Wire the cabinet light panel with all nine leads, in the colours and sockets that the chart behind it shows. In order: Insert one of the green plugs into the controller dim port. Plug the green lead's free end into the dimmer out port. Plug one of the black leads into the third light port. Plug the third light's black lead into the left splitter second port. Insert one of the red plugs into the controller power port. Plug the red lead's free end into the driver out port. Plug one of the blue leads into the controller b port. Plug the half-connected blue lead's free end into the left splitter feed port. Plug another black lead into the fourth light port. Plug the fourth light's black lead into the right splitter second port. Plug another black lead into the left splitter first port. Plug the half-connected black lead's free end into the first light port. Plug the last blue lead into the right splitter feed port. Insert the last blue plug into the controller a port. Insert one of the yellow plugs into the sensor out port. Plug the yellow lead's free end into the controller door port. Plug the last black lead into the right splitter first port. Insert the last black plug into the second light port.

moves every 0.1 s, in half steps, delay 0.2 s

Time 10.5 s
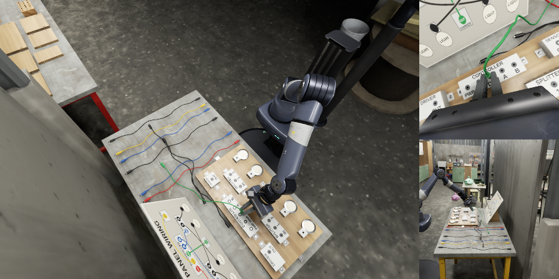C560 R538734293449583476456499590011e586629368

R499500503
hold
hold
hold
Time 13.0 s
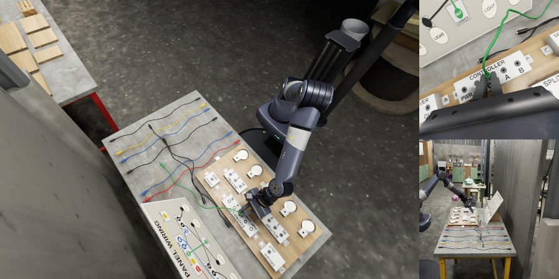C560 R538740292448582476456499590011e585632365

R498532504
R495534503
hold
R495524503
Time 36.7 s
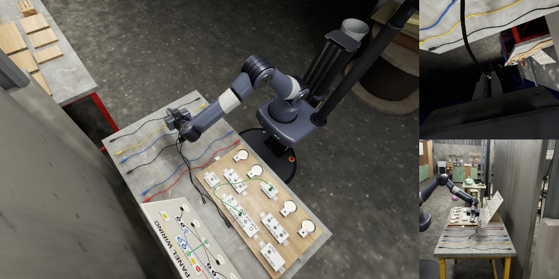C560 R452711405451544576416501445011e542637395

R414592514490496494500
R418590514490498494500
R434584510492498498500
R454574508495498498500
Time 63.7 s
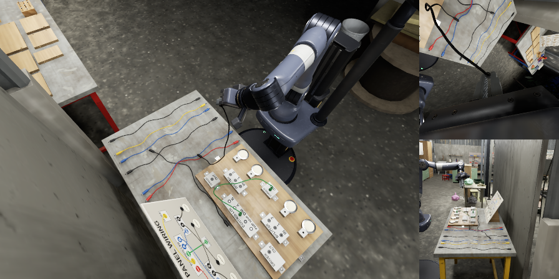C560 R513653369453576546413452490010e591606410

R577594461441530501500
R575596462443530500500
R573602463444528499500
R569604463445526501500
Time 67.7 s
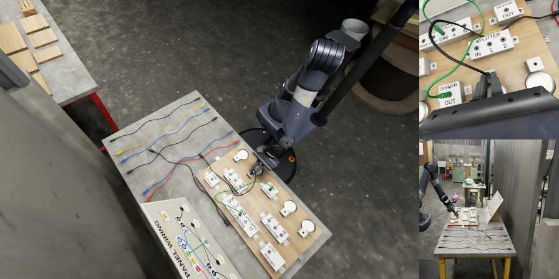C560 R554740339454582465440500580011e591613389

R496522500
R498508501
R499496503
R499494503
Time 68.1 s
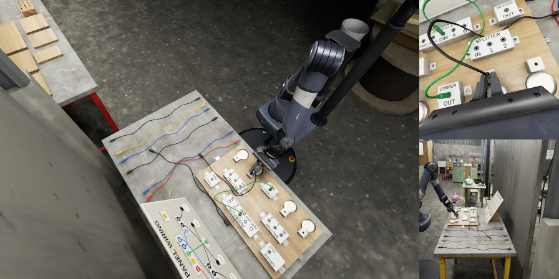C560 R554741339454581464440500580010e591614388

hold
hold
R499494503500500500512
hold
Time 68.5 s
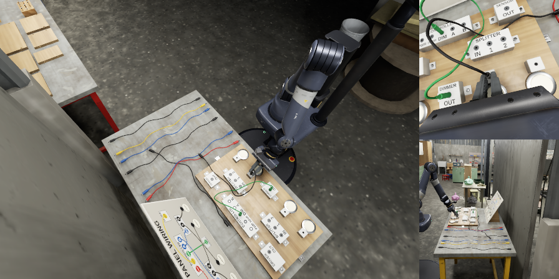C560 R554741339455583466440501580010e591613389

R502494503
hold
hold
hold
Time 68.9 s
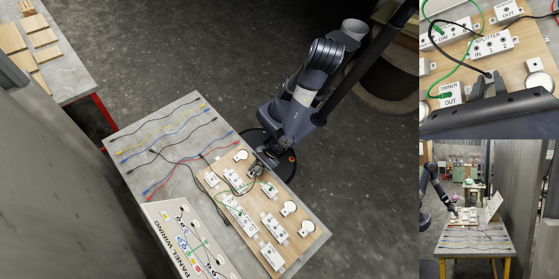C560 R554740339455583466440501580022e591613390

R504486507
R509472511
R512456514504498502500
R511444515508496507500
R503434517513490511500
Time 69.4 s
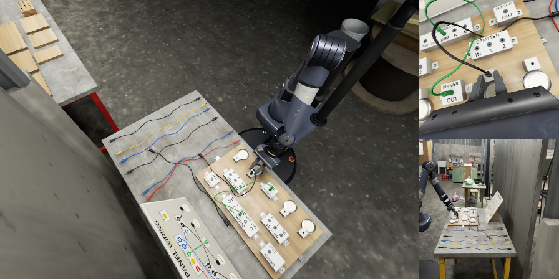C560 R555737340455583466440501580022e592611393

R493432516521484516509
R477428516531480519500
R460426518540476521500
R441442522547472522500
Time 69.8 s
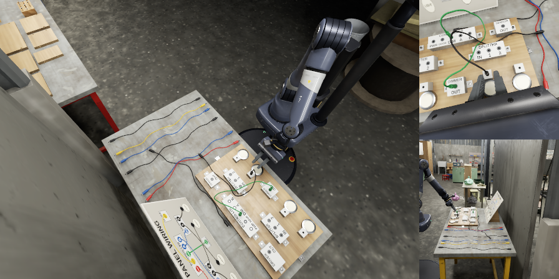C560 R556724343451582470435488575023e598606407

R425458526551468522500
R418474526555468517500
R417484528558470513500
R419492527559470510500
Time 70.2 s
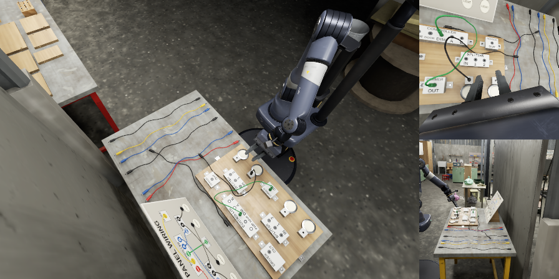C560 R544711347443581486426456551031e599604413

R422498525558470504500
R422504525557472500500
R422508525557472495500
R423516527559472490500
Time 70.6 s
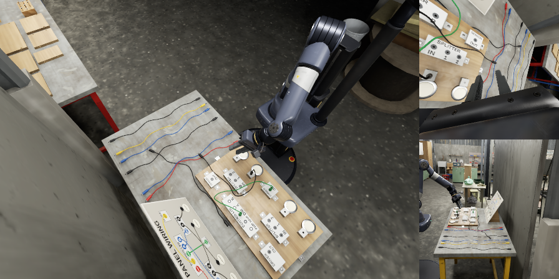C560 R529709352438579504423439515031e593607405

R427526525557474486500
R432542522555474483500
R440558520553474477500
R453576518551474473500
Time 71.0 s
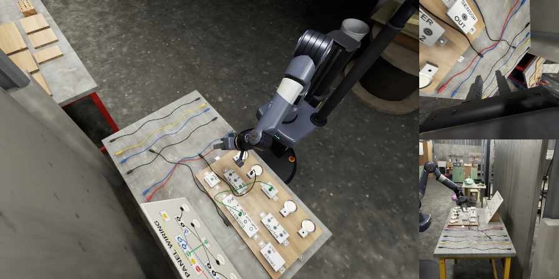C560 R510713358441576528420449468031e581613395

R460592515548476471500
R469592515538480474500
R477580516528486480500
R484562516516492488500
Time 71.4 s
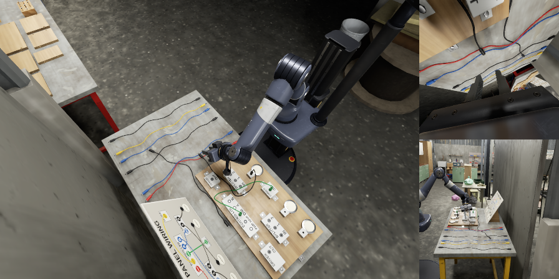C560 R499729362449572546422484439031e566626382

R489542513
R495520507
R499508503
hold
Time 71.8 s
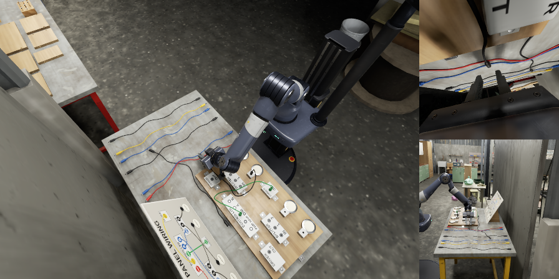C560 R495743365452570553426500433031e558637376

hold
hold
hold
R496508505499498498492
R491518508
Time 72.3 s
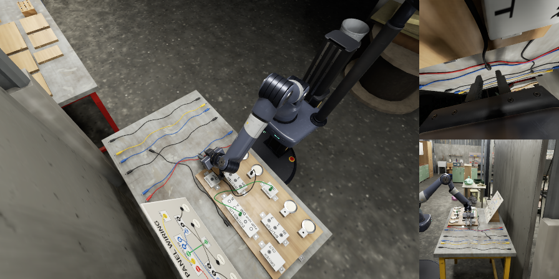C560 R495745365452570552426499433031e558637375

R492522507
R498520504
R501516502
R501510502
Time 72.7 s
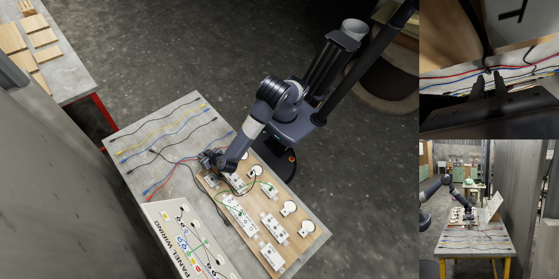C560 R493749366452571552426500432023e556639375

R500504500
hold
hold
R502498503500500500477
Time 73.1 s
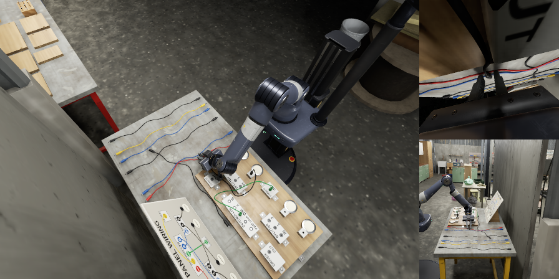C560 R493751366452571552426500432023e555641374

hold
hold
hold
hold
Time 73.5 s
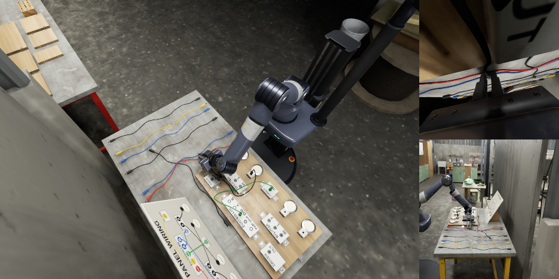C560 R493751366452571552426500432012e555641374

hold
R501474502498500501500
R504444500497502502500
R512418493488506507500
R520404486480510514500
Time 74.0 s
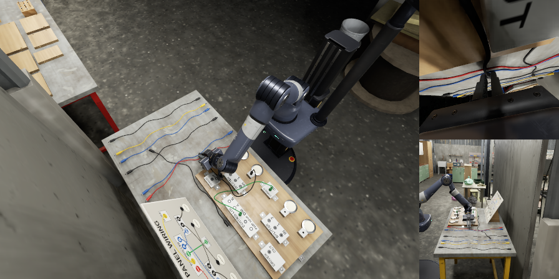C560 R493749366452571552426500432011e556640375

R528388477472514520500
R540384468464518522500
R557402454457522522500
R572420436453524522500
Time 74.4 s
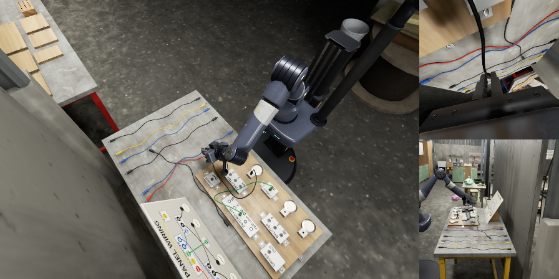C560 R498725361447573543422479441011e566625383

R584446425449526520500
R588468420445528517500
R592484418443530514500
R593494417441530510500
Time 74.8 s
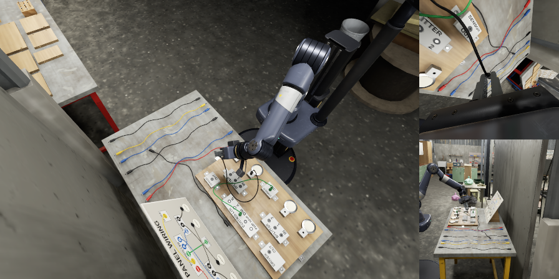C560 R512711349442577528419453464011e581615391

R590500419441530506500
R588500420442530503500
R590500419441530497500
R592500416440530492500
